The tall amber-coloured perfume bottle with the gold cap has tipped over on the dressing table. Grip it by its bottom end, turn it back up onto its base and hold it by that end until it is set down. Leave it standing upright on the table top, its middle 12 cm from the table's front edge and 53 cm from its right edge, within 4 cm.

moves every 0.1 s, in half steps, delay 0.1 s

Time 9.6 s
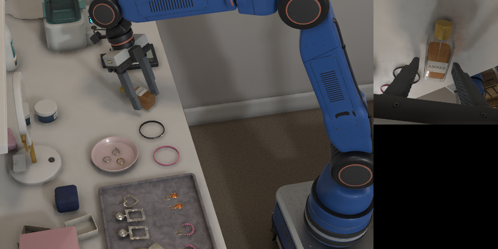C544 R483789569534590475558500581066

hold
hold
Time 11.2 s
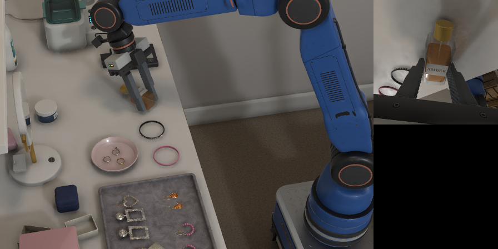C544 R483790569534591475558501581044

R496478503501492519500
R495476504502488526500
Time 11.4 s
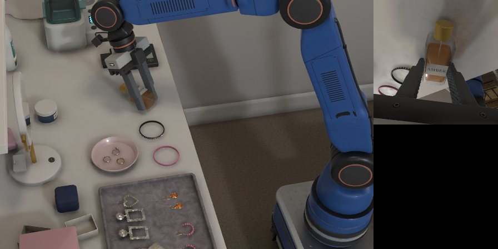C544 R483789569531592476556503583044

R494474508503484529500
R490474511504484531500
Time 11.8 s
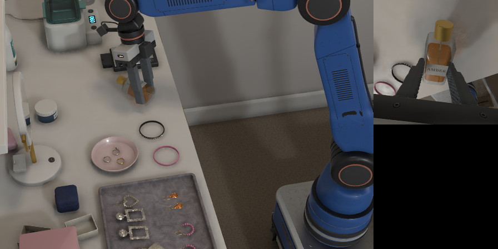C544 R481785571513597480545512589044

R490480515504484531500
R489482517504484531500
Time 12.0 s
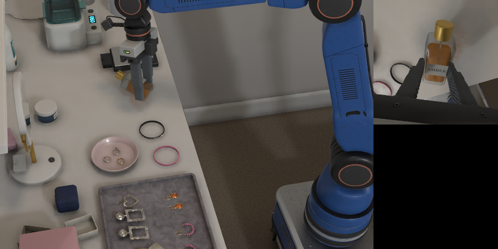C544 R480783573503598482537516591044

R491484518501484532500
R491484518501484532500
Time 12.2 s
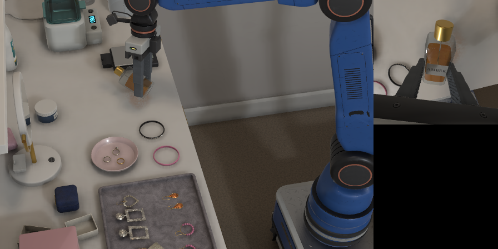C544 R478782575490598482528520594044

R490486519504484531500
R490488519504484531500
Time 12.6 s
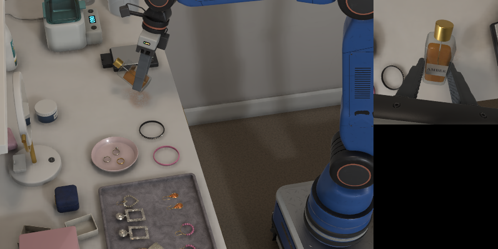C544 R476780579472594481513523597044

R491492518502484530500
R491494518502486530500
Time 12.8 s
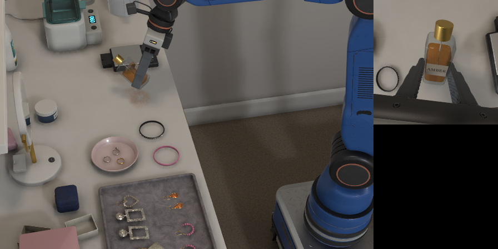C544 R474780581462591480504523597044

R492496516502486530500
R494498515502486530500
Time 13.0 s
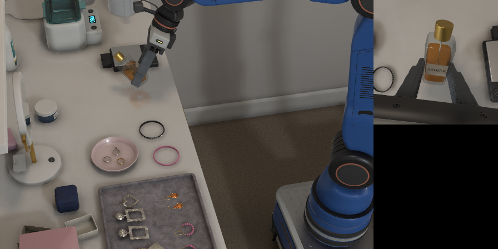C544 R473780583453586478496522597044

R493500514503486529500
R493500512502486526500
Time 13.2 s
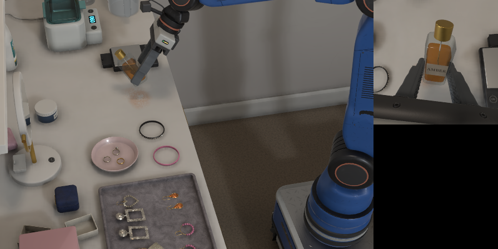C544 R472781585444579476486520597044

R496502512503488524500
R497502510503488524500
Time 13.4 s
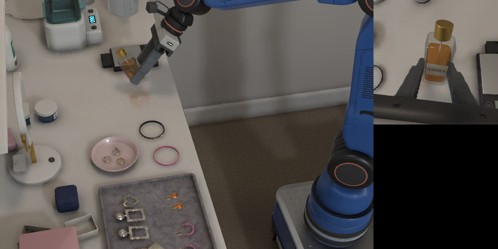C544 R471781586439575474481519596044

R496502507503488524500
R497504505501488523500
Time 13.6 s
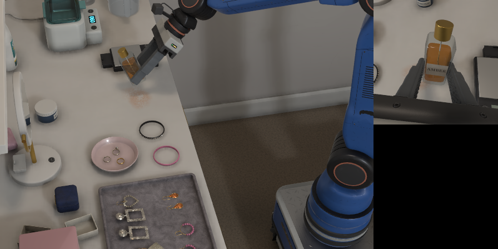C544 R470782587434569472475516596044

R498506504502488522500
R498506504502488522500
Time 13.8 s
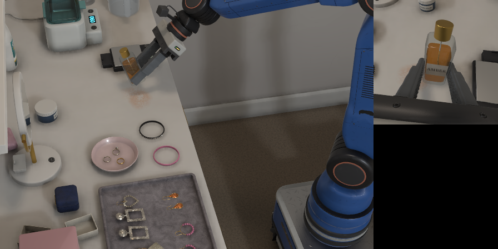C544 R470783588429563468469512594044

R497504501501488523500
R500504500501488523500
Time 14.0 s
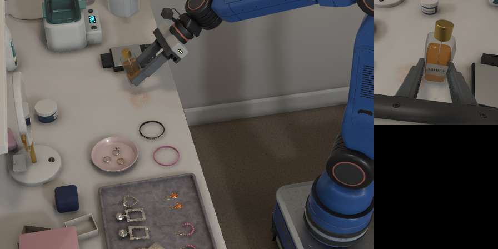C544 R469784588426558466465510593044

R500504500501488523500
R498502499502490522500
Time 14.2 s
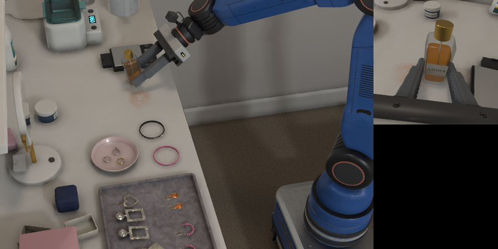C544 R469785589423552463460506591044

R501500498501492519500
R502498496501494512500
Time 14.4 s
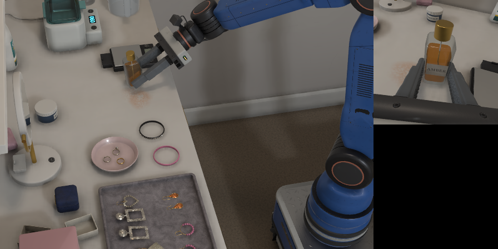C544 R469786589420546460457502590044

R501498498502496505500
R503498499
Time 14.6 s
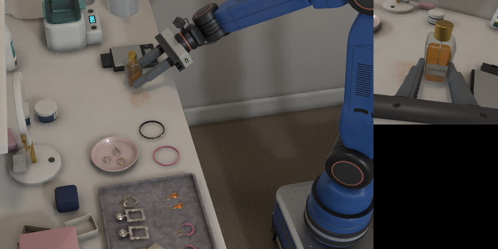C544 R469786588420543459455500589044

hold
hold
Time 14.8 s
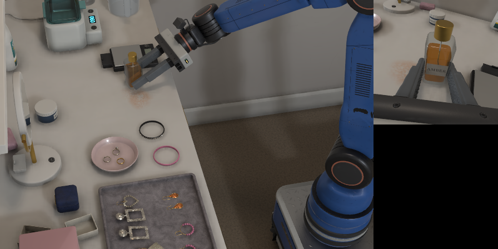C544 R469786589420543459454500589044

hold
R501496498
R501500498497500501500
R502502496
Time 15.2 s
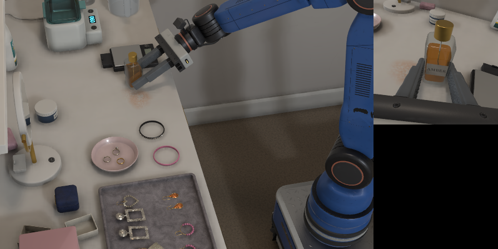C544 R469786588420543459454500589044

R503504499
R503502499
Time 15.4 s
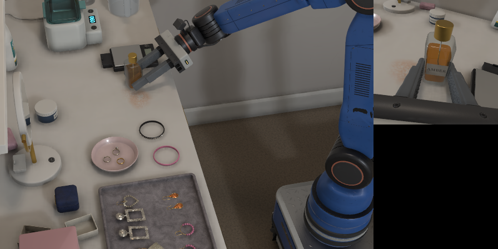C544 R469788588419542458454501589044

R503502499
R501502498
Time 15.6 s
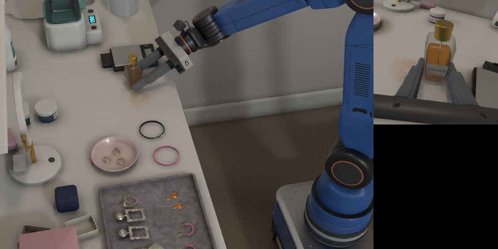C544 R469788588420542458454501589044

R501500498
R503496499
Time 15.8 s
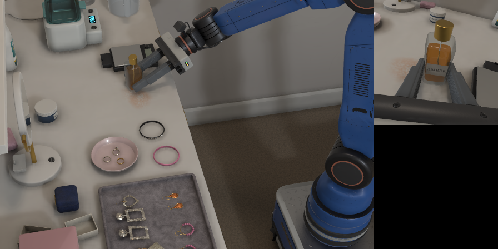C544 R469788588419542458454500589044

hold
hold
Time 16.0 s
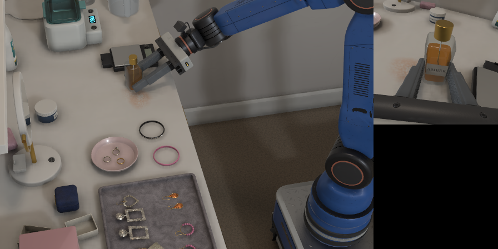C544 R469788588419542458454501589044

R501496498
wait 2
R501496498500500500522
hold
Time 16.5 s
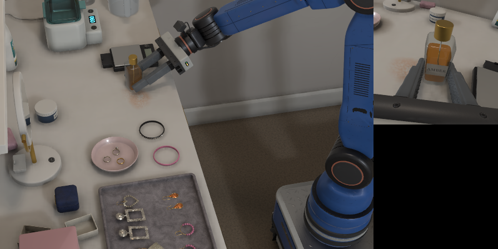C544 R469788588419542458454501589044

hold
hold
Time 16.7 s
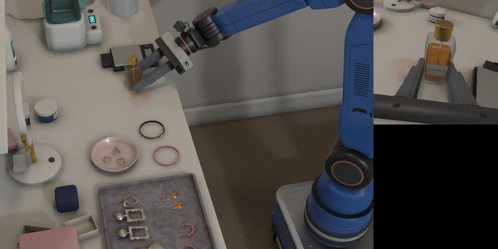C544 R469788588419542458454501589065

hold
hold
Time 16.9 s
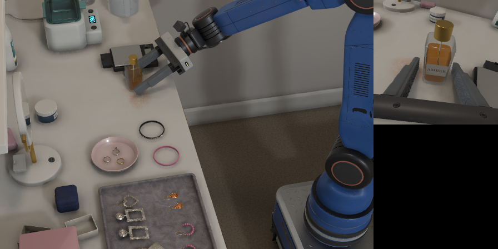C544 R469788588419542458454501589066

R504492500502500501506
R512486504
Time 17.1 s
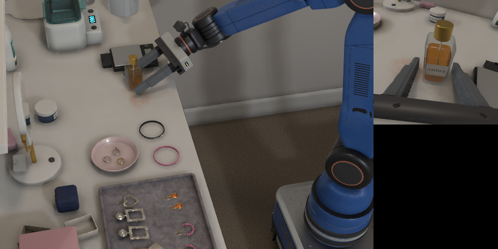C544 R469788588419542459454500589072

R522474509500500500540
R535456516500500500540
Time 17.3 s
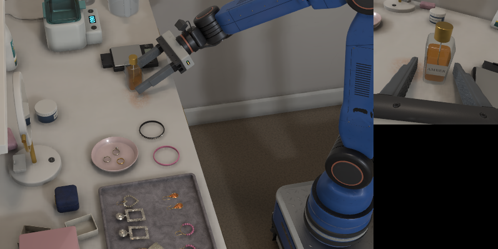C544 R472785590419542459454500589111

R545438521500500500527
R551424524
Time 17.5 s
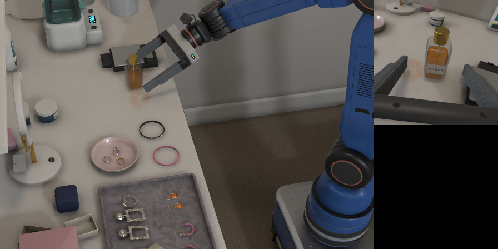C544 R476780592419542459454500589128

R550418522
R543420518
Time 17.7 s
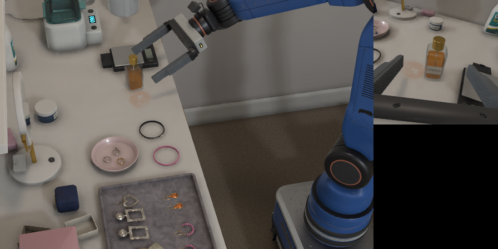C544 R481772594419542459454500589128

R531432514
R520452508
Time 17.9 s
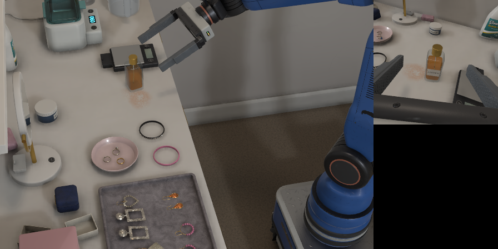C544 R484764596419542459454500589128

R512470504
hold
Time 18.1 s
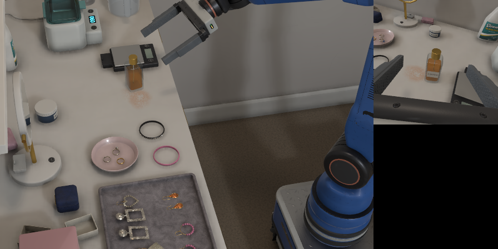C544 R486761597420542459454500589128

R503494499
hold
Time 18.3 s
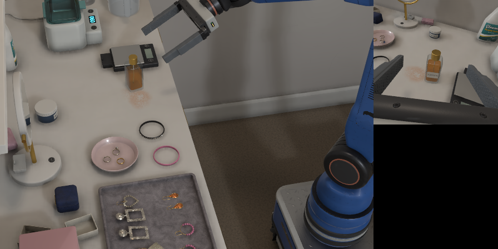C544 R486761597419542459454500589128

hold
hold
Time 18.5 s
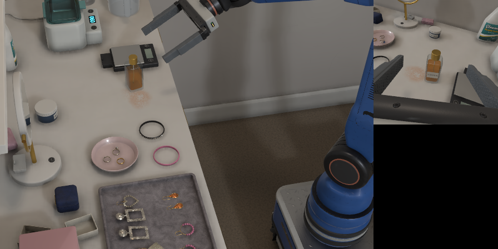C544 R486761597419542459454500589128

hold
hold
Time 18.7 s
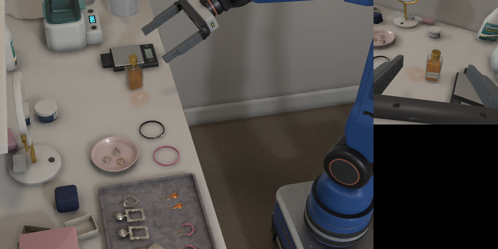C544 R486761597419542459454500589128

hold
hold
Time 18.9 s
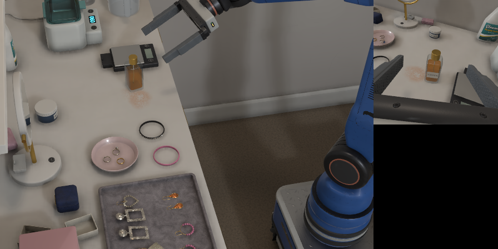C544 R486761597419542459454500589128

done
